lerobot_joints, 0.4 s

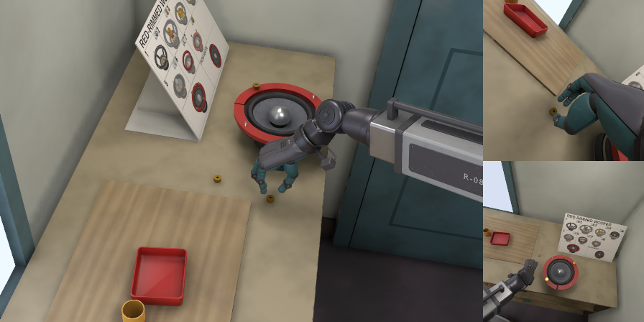R joints 21 75 43 31 -51 -56, 618 -128 48, -1 0 -100, 94 35 -1, 25, tips 15 28 122, 24 68 123, 6 67 123, -9 31 78, -18 32 70. Torso joints 703. Base. Camera 383 818 1059, 23 -68 -70, -92 -37 7
{"j1.pos": 21.0, "j2.pos": 75.1, "j3.pos": 43.2, "j4.pos": 30.8, "j5.pos": -50.6, "j6.pos": -56.1, "grip.pos": 26, "thumb_x.pos": 15.1, "thumb_y.pos": 27.9, "thumb_z.pos": 122.0, "index_x.pos": 23.5, "index_y.pos": 67.6, "index_z.pos": 122.5, "middle_x.pos": 6.4, "middle_y.pos": 67.3, "middle_z.pos": 122.9, "ring_x.pos": -8.6, "ring_y.pos": 31.4, "ring_z.pos": 78.4, "little_x.pos": -18.1, "little_y.pos": 32.4, "little_z.pos": 70.2, "t1.pos": 703.4, "forward.pos": 0.0, "left.pos": 0.0, "turn_left.pos": 0.0}

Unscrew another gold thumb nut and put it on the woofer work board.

{"j1.pos": 20.8, "j2.pos": 84.1, "j3.pos": 30.5, "j4.pos": 25.1, "j5.pos": -55.9, "j6.pos": -45.1, "grip.pos": 27, "thumb_x.pos": 15.3, "thumb_y.pos": 27.9, "thumb_z.pos": 122.0, "index_x.pos": 23.6, "index_y.pos": 67.9, "index_z.pos": 122.7, "middle_x.pos": 6.4, "middle_y.pos": 67.2, "middle_z.pos": 122.9, "ring_x.pos": -8.7, "ring_y.pos": 30.9, "ring_z.pos": 77.1, "little_x.pos": -17.8, "little_y.pos": 32.8, "little_z.pos": 70.3, "t1.pos": 703.3, "forward.pos": 0.1, "left.pos": 0.0, "turn_left.pos": 0.0}
